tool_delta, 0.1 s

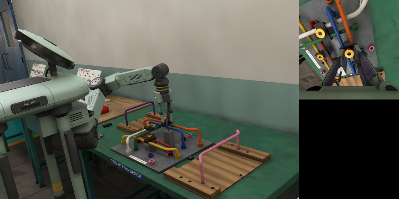R 15 518 1469, 0 100 0, 94 0 33, 24. Base. Camera 652, -4 27 96, 99 13 0

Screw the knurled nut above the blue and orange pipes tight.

R500500500500500555495 B500500500
